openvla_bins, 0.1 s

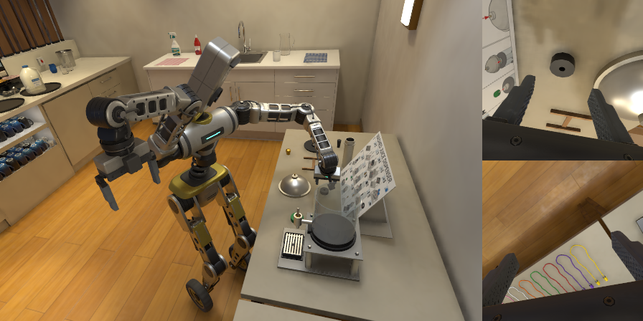R -258 75 697, 8 83 55, 63 -47 62, 110. L 396 104 1332, 18 51 84, -96 -8 25, 64. Base. Camera 941, -8 -83 -55

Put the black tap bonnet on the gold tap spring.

128 128 128 128 128 128 255 128 130 129 128 128 128 148 128 128 128
